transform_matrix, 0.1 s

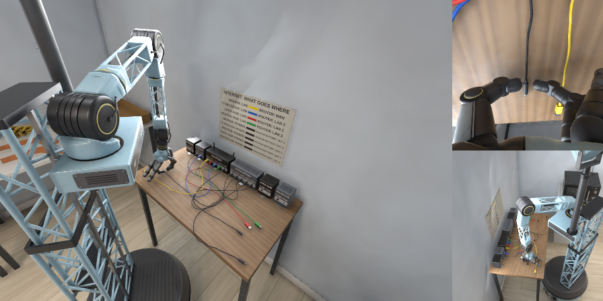R 217 448 18, -3 -3 -100, -85 -52 4, 19, tips 0 -22 158, 30 124 157, 0 20 160, -30 123 159. Base. Camera 322 -640 881, 22 81 -55, 97 -23 5
matrix: 0.525 -0.851 -0.029 0.217 -0.851 -0.524 -0.034 0.448 0.013 0.043 -0.999 0.018; gripper: 0.019; thumb: 0.000 -0.022 0.158; index: 0.030 0.124 0.157; middle: 0.000 0.020 0.160; ring: -0.030 0.123 0.159
base: 0.000 0.000 0.000

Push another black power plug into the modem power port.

matrix: 0.518 -0.855 -0.024 0.217 -0.855 -0.517 -0.029 0.447 0.013 0.035 -0.999 0.007; middle: 0.000 0.019 0.160; ring: -0.030 0.125 0.156
base: 0.000 0.000 -0.001
